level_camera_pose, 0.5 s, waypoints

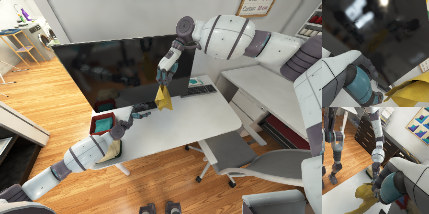R 36 351 500, 0 100 0, -81 0 -59, 0, tips 16 57 150, 26 66 153, 6 70 154. L -100 594 508, 93 9 35, 35 1 -94, 46, tips 21 -25 153, 30 -91 155, 6 -92 155. Base. Head -5 48. Camera 1074, 0 74 67, 100 0 0
R509588375500600500419500441000t500500500i500500500m500500500 L475649377593509535535501406046t500500500i500500500m500500500 B500500500 E500500

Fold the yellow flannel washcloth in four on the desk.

Rt509525488i503481491m501490495 L476644377593509535535501406043i500503500m500502500
